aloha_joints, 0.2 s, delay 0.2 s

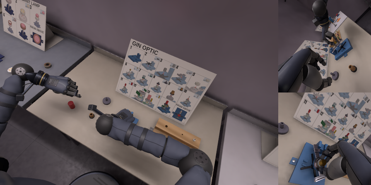R joints 72 7 -99 105 35 -96 107, 451 65 970, 0 0 -100, 99 -11 0, 16, tips 12 32 124, 24 63 125, 4 64 126, -10 43 56, -22 42 51. L joints -8 35 29 112 97 -87 -76, 408 325 1032, 38 -31 -87, -21 89 -41, 22, tips 15 -21 124, 15 -73 125, 7 -43 74, -10 -40 66, -22 -39 59. Torso joints 805. Camera 216 -89 1647, 53 22 -82, 53 -84 12
[-0.143, 0.606, 0.510, 1.958, 1.689, -1.522, -1.324, 0.23, 0.015, -0.021, 0.124, 0.015, -0.073, 0.125, 0.007, -0.043, 0.074, -0.010, -0.040, 0.066, -0.022, -0.039, 0.059, 1.264, 0.117, -1.726, 1.833, 0.607, -1.670, 1.863, 0.17, 0.012, 0.032, 0.124, 0.024, 0.063, 0.125, 0.004, 0.064, 0.126, -0.010, 0.043, 0.056, -0.022, 0.042, 0.051, 0.805]

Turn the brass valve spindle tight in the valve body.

[-0.143, 0.606, 0.510, 1.959, 1.688, -1.522, -1.324, 0.23, 0.015, -0.022, 0.124, 0.015, -0.073, 0.125, 0.006, -0.043, 0.073, -0.010, -0.041, 0.066, -0.022, -0.039, 0.060, 1.264, 0.117, -1.726, 1.833, 0.607, -1.670, 1.863, 0.23, 0.014, 0.028, 0.124, 0.024, 0.065, 0.125, 0.006, 0.066, 0.126, -0.010, 0.041, 0.061, -0.021, 0.040, 0.057, 0.805]
